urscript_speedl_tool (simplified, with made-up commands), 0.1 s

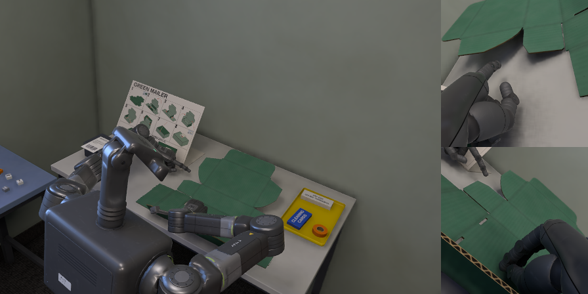R 3 1002 1122, 14 91 38, 32 -41 86, 0, tips 17 49 121, 27 48 125, 8 49 123, -10 43 56, -22 42 51. L -122 1020 1419, 18 98 -2, -98 19 11, 0, tips 32 -83 87, 26 -144 97, 6 -29 78, -7 -24 76, -18 -28 77. Base. Camera 1016, 5 52 85, 99 -10 0

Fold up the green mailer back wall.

right: speedl(in_tool([0.000, 0.000, 0.000, 0.00, 0.00, 0.00]), a=5)
right: rq_move(255)
right: set_thumb([-0.010, -0.078, 0.041])
right: set_index([0.019, 0.032, 0.020])
right: set_middle([-0.010, 0.041, 0.020])
right: set_ring([0.000, 0.000, 0.000])
right: set_little([0.000, 0.011, -0.012])
left: speedl(in_tool([0.018, -0.156, 0.034, 0.19, 0.03, -0.02]), a=5)
left: rq_move(255)
left: set_thumb([0.000, 0.000, 0.000])
left: set_index([0.000, 0.000, 0.000])
left: set_middle([0.000, -0.005, -0.011])
left: set_ring([-0.001, -0.003, -0.012])
left: set_little([-0.011, 0.000, -0.009])
set_base([-0.001, 0.000, 0.01])
